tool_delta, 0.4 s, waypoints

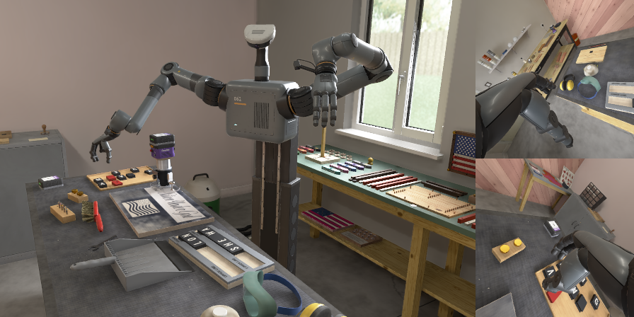R -628 508 1813, -2 100 -1, -93 -1 37, 54, tips 17 11 124, 27 82 125, 6 82 125, -13 40 66. L 244 206 1200, 0 100 -1, 13 1 99, 96, tips 17 13 122, 29 -106 123, 6 -107 125, -18 -107 121. Base. Camera 674, 0 27 96, 100 -1 0

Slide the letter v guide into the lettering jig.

R447557594498498568500t500499500i500500500m500500500r500500499 L500500500500500500500
